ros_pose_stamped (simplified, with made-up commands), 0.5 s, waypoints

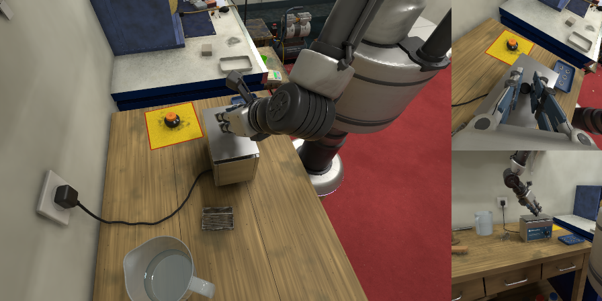R 502 164 179, 26 -67 -69, -93 -36 0, 22. Camera 588 541 595, -12 -56 -82, -98 21 0
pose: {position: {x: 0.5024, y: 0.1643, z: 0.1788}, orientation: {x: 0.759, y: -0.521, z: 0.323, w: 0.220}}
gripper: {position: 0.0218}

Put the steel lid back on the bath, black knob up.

pose: {position: {x: 0.5024, y: 0.1644, z: 0.1669}, orientation: {x: 0.758, y: -0.520, z: 0.324, w: 0.222}}
gripper: {position: 0.0000}
